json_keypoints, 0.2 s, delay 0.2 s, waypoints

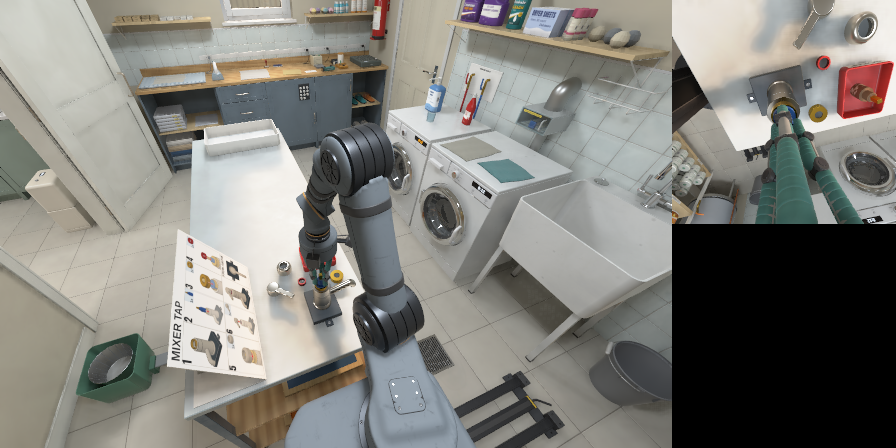R 480 15 1015, 0 0 -100, 87 50 0, 20. Base. Camera 17 140 1696, 68 -26 -69, -35 -94 0
{"arm": {"points": [479.4, 15.6, 1134.9, 462.4, 5.4, 1014.8, 497.6, 25.5, 1014.9]}, "base": [0.0, 0.0, 0.000]}

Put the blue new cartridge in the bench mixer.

{"arm": {"points": [479.4, 15.6, 1130.4, 465.8, 7.3, 1010.3, 494.2, 23.6, 1010.5]}, "base": [0.0, 0.4, 0.000]}
